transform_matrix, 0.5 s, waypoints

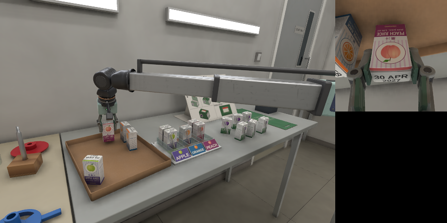R 739 -756 75, -2 -26 -96, 99 -13 1, 46. Base. Camera 906 -25 386, -52 -80 -31, -84 53 3
matrix: 0.129 0.991 -0.023 0.739 0.956 -0.131 -0.261 -0.756 -0.262 0.012 -0.965 0.075; gripper: 0.046
base: 0.000 0.000 0.000

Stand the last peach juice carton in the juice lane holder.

matrix: 0.623 0.765 0.163 0.717 0.757 -0.539 -0.369 -0.743 -0.194 0.353 -0.915 0.166; gripper: 0.043
